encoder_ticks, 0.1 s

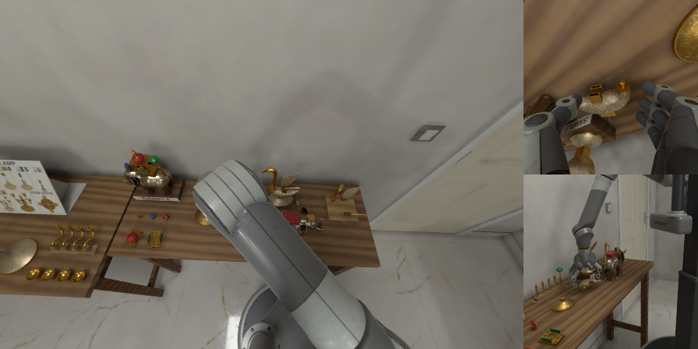R joints -89 59 -6 96 -32 34 8, 192 533 869, 28 -6 -96, 1 100 -6, 99, tips 0 -62 176, 30 60 178, 0 60 178, -30 60 178. Torso joints 920. Base. Head 43 56. Camera -8 205 1777, 41 38 -83, 68 -73 0
1038,2715,1982,3146,1682,2437,2137,99,0,-62,176,30,60,178,0,60,178,-30,60,178,920,0,0,2048,2538,2686

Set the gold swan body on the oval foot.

1042,2741,1978,3136,1683,2414,2147,88,0,-55,176,30,55,178,0,55,178,-30,55,178,920,0,0,2048,2538,2686
